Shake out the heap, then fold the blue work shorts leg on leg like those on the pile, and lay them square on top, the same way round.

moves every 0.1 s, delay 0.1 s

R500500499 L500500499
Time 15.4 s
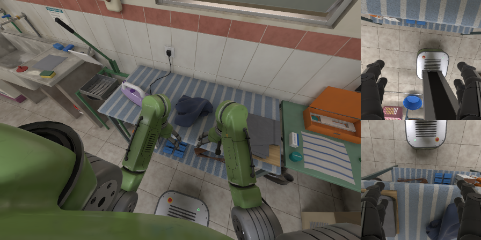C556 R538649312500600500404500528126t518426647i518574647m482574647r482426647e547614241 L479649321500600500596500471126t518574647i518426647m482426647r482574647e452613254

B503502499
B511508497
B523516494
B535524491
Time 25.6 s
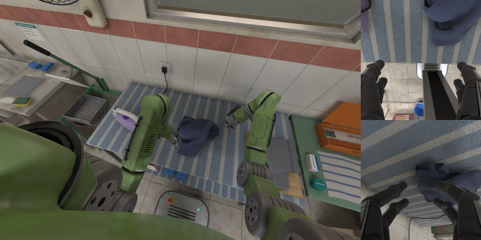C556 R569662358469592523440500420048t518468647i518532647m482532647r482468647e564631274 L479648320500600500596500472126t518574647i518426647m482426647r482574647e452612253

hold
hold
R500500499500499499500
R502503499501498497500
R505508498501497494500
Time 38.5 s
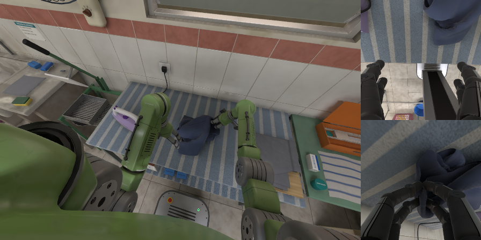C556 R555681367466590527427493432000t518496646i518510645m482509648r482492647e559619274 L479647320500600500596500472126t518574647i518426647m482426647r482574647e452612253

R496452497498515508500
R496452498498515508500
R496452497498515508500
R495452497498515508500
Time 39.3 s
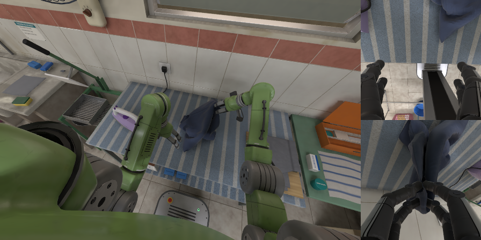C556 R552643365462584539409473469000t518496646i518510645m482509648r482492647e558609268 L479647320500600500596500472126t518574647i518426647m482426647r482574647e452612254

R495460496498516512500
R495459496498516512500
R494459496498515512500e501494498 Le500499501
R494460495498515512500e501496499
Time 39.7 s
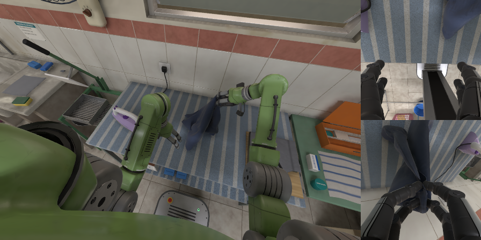C556 R550627364458578545410457490000t518496646i518510645m482509648r482492647e558604266 L479647320500600500596500472126t518574647i518426647m482426647r482574647e452612254

R494460496498515512500e501498501
R494460496497515512500e501499502
R494459495498515513500e501499504 Le500500501
R494458495498515513500e501498504
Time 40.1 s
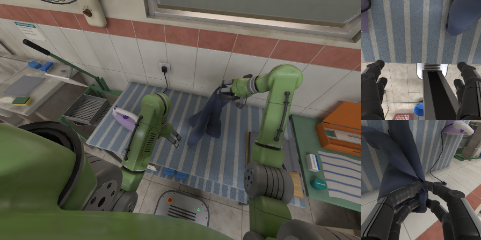C556 R547611363456573552419443510000t518495646i518510645m482509648r482492647e558603266 L479647320500600500596500471126t518574647i518426647m482426647r482574647e452612254

R495460495497515512500e501498506 Le500499500
R495461496497514513500e502496508
R495462496497513514500e502492506
R496463496496512515500e503490507
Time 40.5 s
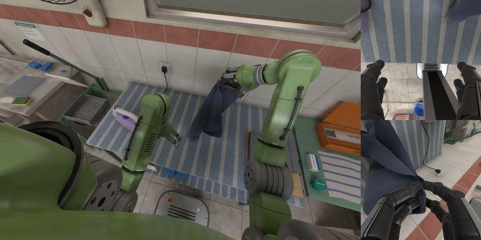C556 R545594362455567559434430528000t518495646i518510645m482509648r482492647e558602268 L479648320500600500596500472126t518574647i518426647m482426647r482574647e452612254

R496462495495512515500e504488508
R497464495495511515500e504489509
R497464496496511516500e504489508
R497464496496511516500e504489508
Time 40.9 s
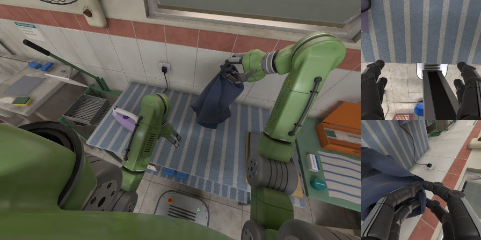C556 R543580361452561563456421543000t518496646i518510645m482509648r482492647e560598271 L479648320500600500596500472126t518574647i518426647m482426647r482574647e452612253

R496463495495511516500e504488508
R496463495495511515500e504488510
R497463495496511515500e504488509
R497464496496511516500e503488509
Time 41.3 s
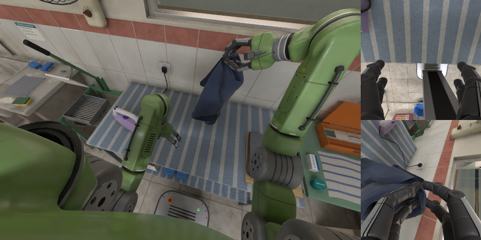C556 R542565360450554567481417553000t517496646i518510645m482509648r482492647e561593274 L479648320500600500596500472126t518574647i518426647m482426647r482574647e452612253

R497463495496511516500e503486508
R497463495495511516500e502486509
R497464495496511515500e502486509
R497471496496509512500e501489508
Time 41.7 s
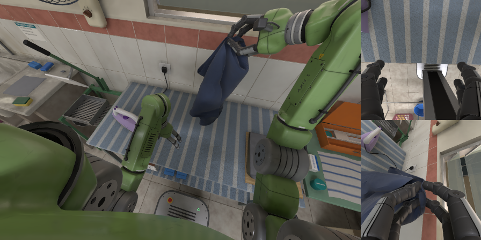C556 R541551359449548572508420559000t517496646i518510645m482509648r482492647e562588278 L479648320500600500596500472126t518574647i518426647m482426647r482574647e452612253

R498479496498507509500e500491505
R499488497499504505500e500496502
Re500499500
R500498498500500501500
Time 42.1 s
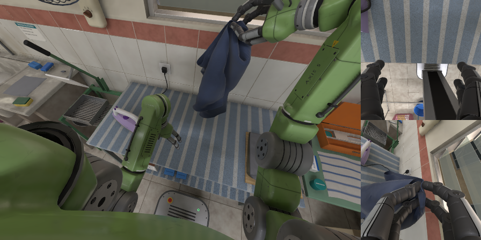C556 R540542358451544575525424560000t517496646i518510645m482509648r482492647e562584280 L479649320500600500596500471126t518574647i518426647m482426647r482574647e452613253

hold
hold
hold
hold
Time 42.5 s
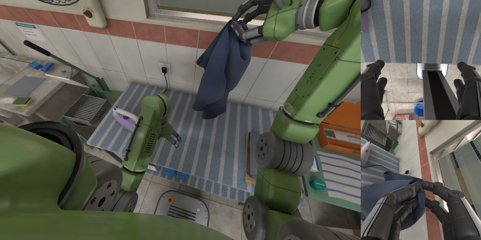C556 R540542358450544575525425561000t517496646i518510645m482509648r482492647e562584280 L479649320500600500596500472126t518574647i518426647m482426647r482574647e452613253

hold
hold
hold
hold
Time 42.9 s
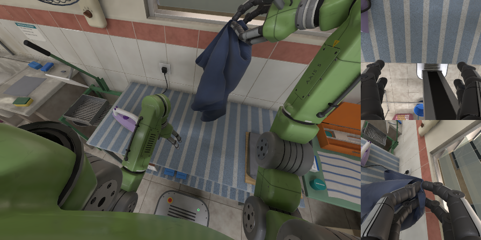C556 R540542358450544575525424561000t517496646i518510645m482509648r482492647e563584280 L479649320500600500596500472126t518574647i518426647m482426647r482574647e452613253

hold
hold
hold
hold
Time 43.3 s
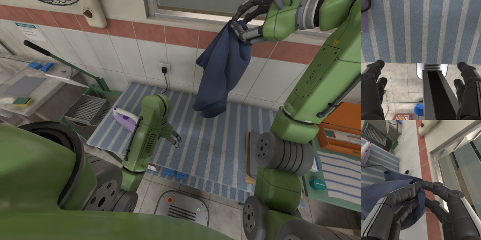C556 R540542358450544575525424561000t517496646i518510645m482509648r482493647e562584280 L479649320500600500596500472126t518574647i518426647m482426647r482574647e452613253

hold
hold
hold
hold
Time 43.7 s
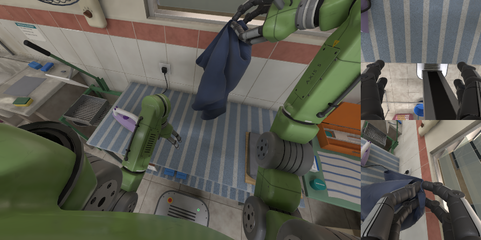C556 R540542358450544575525424561000t517496646i518510645m482509648r482493647e562584280 L479649320500600500596500472126t518574647i518426647m482426647r482574647e452613253

hold
hold
Rr500542468
hold
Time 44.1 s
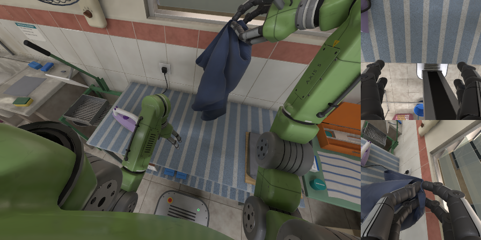C556 R540542358450544575525424561000t517496646i518510645m482509648r482493647e562584280 L479649320500600500596500472126t518574647i518426647m482426647r482574647e452613253

hold
hold
hold
hold
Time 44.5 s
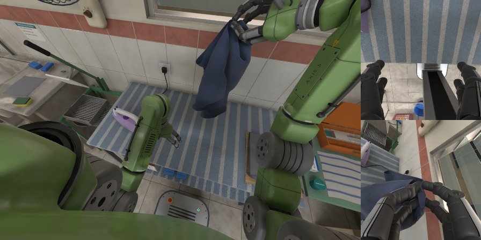C556 R540542358450544575525424561000t517496646i518510645m482509648r482493647e562584280 L479649320500600500596500472126t518574647i518426647m482426647r482574647e452613253

hold
hold
hold
hold
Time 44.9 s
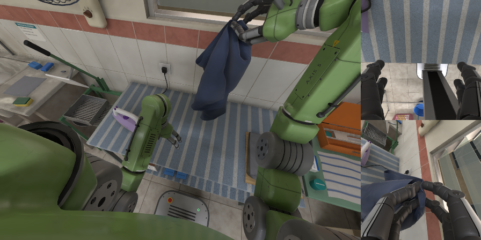C556 R540542358450544575525424561000t517496646i518510645m482509648r482493647e562584280 L479649320500600500596500472126t518574647i518426647m482426647r482574647e452613253

hold
hold
hold
hold
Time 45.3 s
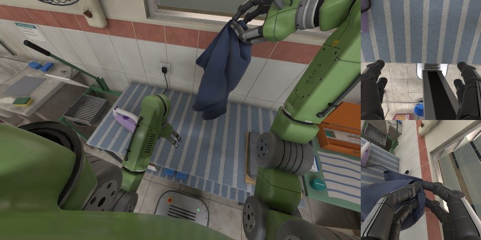C556 R540542358450544575525424561000t517496646i518510645m482509648r482493647e562584280 L479649320500600500596500472126t518574647i518426647m482426647r482574647e452613253

hold
hold
hold
hold
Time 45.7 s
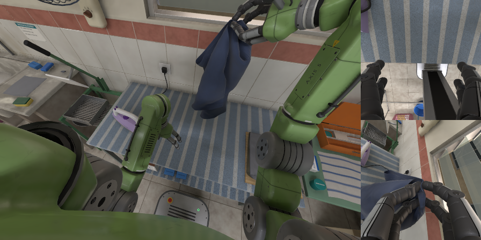C556 R540542358450544575525424561000t517496646i518510645m482509648r482493647e562584280 L479649320500600500596500472126t518574647i518426647m482426647r482574647e452613253

hold
hold
hold
hold
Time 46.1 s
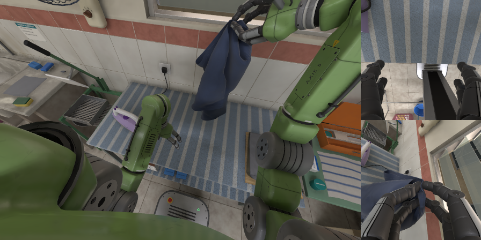C556 R540542358450544575525424561000t517496646i518510645m482509648r482493647e562584280 L479649320500600500596500472126t518574647i518426647m482426647r482574647e452613253

hold
hold
hold
hold
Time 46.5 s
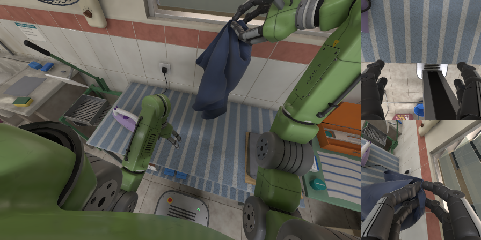C556 R540542358450544575525424561000t517496646i518510645m482509648r482493647e562584280 L479649320500600500596500472126t518574647i518426647m482426647r482574647e452613253

hold
hold
hold
hold
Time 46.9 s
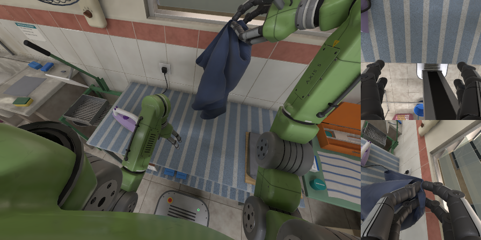C556 R540542358450544575525424561000t517496646i518510645m482509648r482493647e562584280 L479649320500600500596500472126t518574647i518426647m482426647r482574647e452613253

hold
hold
hold
hold
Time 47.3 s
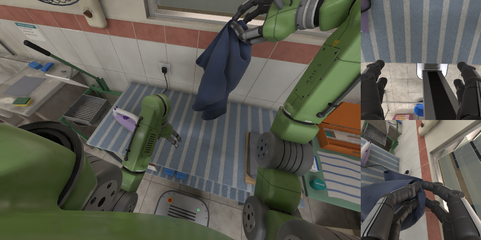C556 R540542358450544575525424561000t517496646i518510645m482509648r482493647e562584280 L479649320500600500596500472126t518574647i518426647m482426647r482574647e452613253

hold
hold
hold
hold
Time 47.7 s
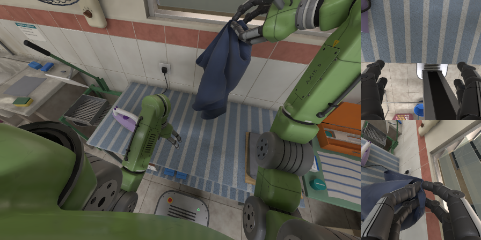C556 R540542358450544575525424561000t517496646i518510645m482509648r482493647e562584280 L479649320500600500596500472126t518574647i518426647m482426647r482574647e452613253

hold
hold
hold
hold
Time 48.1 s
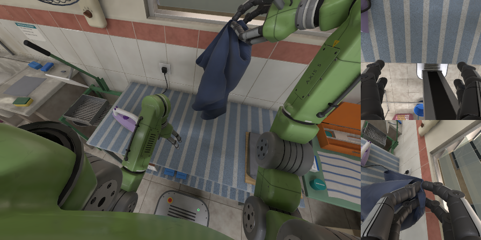C556 R540542358450544575525424561000t517496646i518510645m482509648r482493647e562584280 L479649320500600500596500472126t518574647i518426647m482426647r482574647e452613253

hold
hold
hold
hold
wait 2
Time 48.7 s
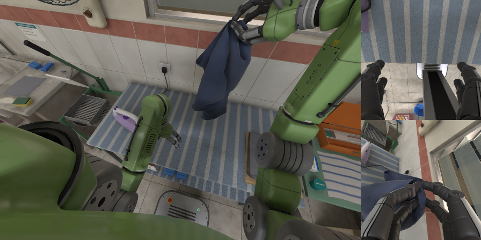C556 R540542358450544575525424561000t517496646i518510645m482509648r482493647e562584280 L479649320500600500596500472126t518574647i518426647m482426647r482574647e452613253

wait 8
L499499500501501501500
L498498502503502503500
L497497505504503506500
L496495507505504508500
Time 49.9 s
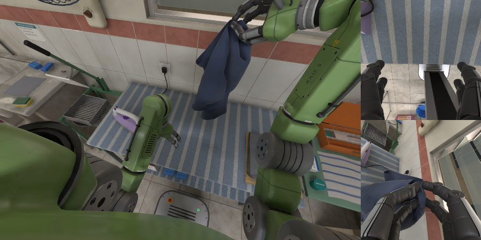C556 R540542358450544575525425561000t517496646i518510645m482509648r482493647e562584280 L478648321497600502595503470126t518574647i518426647m482426647r482574647e452613253

L495493510507506509500
L494490512509507511500
L494487515511508513500e501502505
L495482517513509515500e502503505
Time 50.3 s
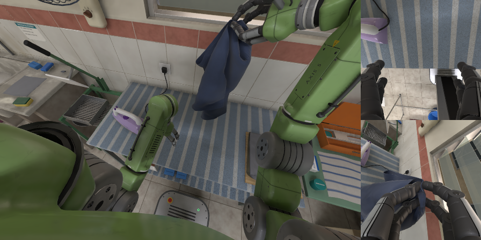C556 R540542358450544575525425561000t517496646i518510645m482509648r482493647e562584280 L476645327484598513591520463126t518574647i518426647m482426647r482574647e452612255

L496477519515510517500e503502505
L498469521517511519500e503501505
L500461523520511521500e504501506
L502449525525509522500e506502506
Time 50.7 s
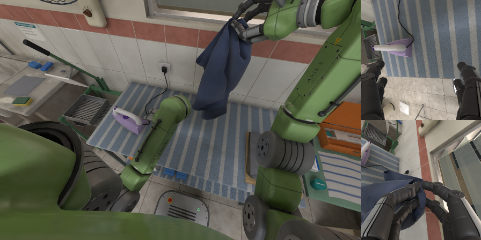C556 R540541358450544575525425561000t517496646i518510645m482509648r482493647e563584280 L474634336465586537576550458126t518574647i518426647m482426647r482574647e453612257

L503436527531506521500
L501428526534502517500
L497425524537497512500
L492427522539494506500e508506507
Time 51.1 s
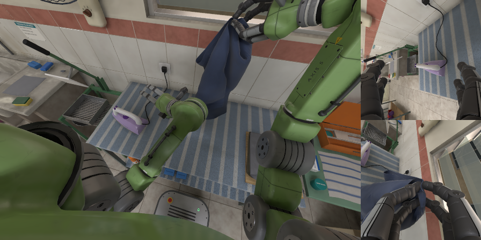C556 R540541358450544575525425561000t517496646i518510645m482509648r482493647e562583280 L474606348449550570557581483126t518574647i518426647m482426647r482574647e455612260

L488430520540493500500
L485433517540494496500
Re500500499 L484436514540496494500e505507507
L485440511540498493500
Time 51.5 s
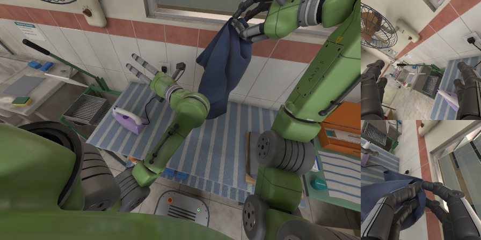C556 R540540358450544575525425561000t517496646i518510645m482509648r482493647e562583280 L470577357442509581557575532126t518574647i518426647m482426647r482574647e459615263

L486441509540501492500
L488442506539505492500
L491442504538509493500
L494443502537512494500
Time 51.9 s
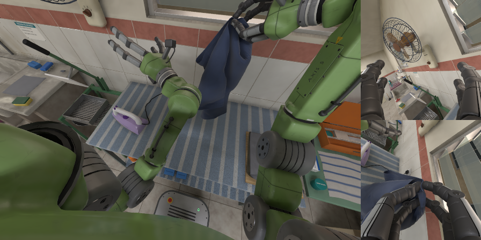C556 R540541358450544575525425561000t517496646i518510645m482509648r482493647e562583280 L465551360443472577566541563126t518574647i518426647m482426647r482574647e461617267

L498444500536515496500e501502510
L502446498534519498500
L507449497531523500500
L510451495529526501500
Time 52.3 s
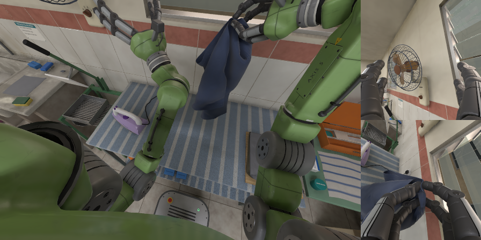C556 R540541358450543575525424560000t517496646i518510645m482509648r482493647e562583279 L466528360457440567581506558126t518574647i518426647m482426647r482574647e462619271

L515455495525529503500e499501514
L519461495521532506500e497498512
L523467495516534508500e496497513
L525473496511535510500
